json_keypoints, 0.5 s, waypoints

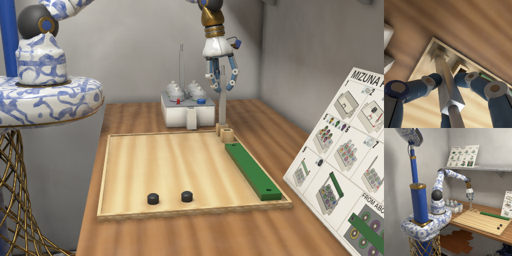R 591 -62 164, 15 -9 -99, 5 -99 10, 19, tips 0 -18 147, 15 9 148, -16 9 148. Base. Camera 315 -1283 394, 14 95 -28, 99 -15 0
{"arm": {"points": [574.0, -51.6, 282.4, 590.6, -42.8, 162.2, 592.4, -82.0, 166.0], "thumb": [0.0, -17.5, 147.2], "index": [15.4, 8.8, 147.8], "middle": [-15.6, 8.8, 147.8]}, "base": [0.0, 0.0, 0.000]}

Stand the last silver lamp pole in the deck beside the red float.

{"arm": {"points": [574.1, -51.6, 282.0, 591.0, -51.8, 162.7, 592.0, -72.9, 164.8], "thumb": [0.0, -4.8, 140.1], "index": [-3.7, -1.3, 135.5], "middle": [3.3, -2.6, 135.6]}, "base": [0.1, 0.2, 0.000]}
